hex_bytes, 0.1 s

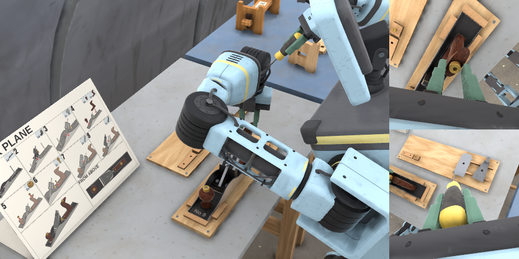R 291 762 1339, -65 76 -4, -5 1 100, 29. L 155 881 1107, 1 100 0, 98 -1 -21, 26. Base. Camera 1025, 0 63 78, 100 0 0

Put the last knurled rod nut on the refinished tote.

800800800800800800FFF7FB800800803803528C30800800800
